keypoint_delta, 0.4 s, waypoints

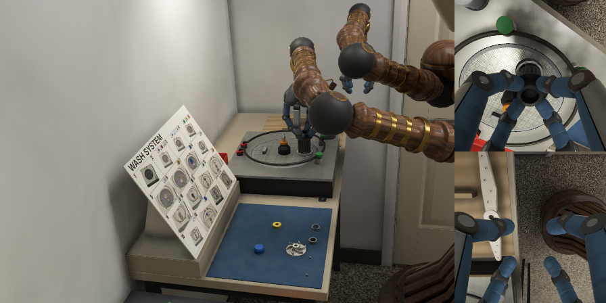R 461 631 1834, 0 100 0, 49 0 -87, 68, tips 0 -43 179, 44 1 178, 0 44 179, -44 0 179. L 200 665 1517, 0 100 0, 88 0 -48, 30, tips 0 25 178, 25 0 178, 0 -25 178, -25 0 178. Camera 1679, -4 43 90, 100 10 0

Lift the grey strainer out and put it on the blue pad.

R500500499498500505503500497t500499500i500500500m501499500 L454464417487500506513501491t500480489i471500482m500529483r529500482
